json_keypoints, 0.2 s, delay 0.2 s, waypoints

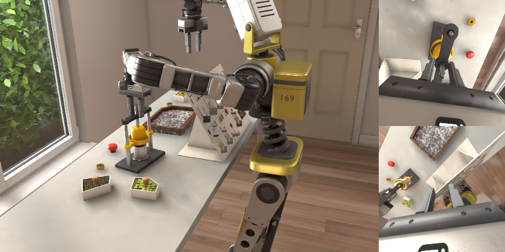R 340 -120 1263, 1 -1 -100, -54 -84 0, 35. L 463 158 1081, 1 0 -100, 99 -17 0, 33. Base. Camera -242 1387 1633, 34 -85 -40, -93 -36 -3
{"right": {"points": [339.3, -119.2, 1383.3, 354.7, -97.0, 1263.2, 325.3, -143.0, 1263.4]}, "left": {"points": [462.3, 158.0, 1200.6, 489.2, 153.7, 1080.7, 436.7, 162.6, 1080.4]}, "base": [0.0, 0.0, 0.000]}

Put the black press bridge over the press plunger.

{"right": {"points": [340.0, -119.7, 1382.8, 355.5, -97.5, 1262.7, 326.1, -143.5, 1262.8]}, "left": {"points": [462.0, 158.4, 1194.6, 483.4, 154.7, 1074.7, 442.4, 161.6, 1074.4]}, "base": [0.0, -0.1, 0.000]}
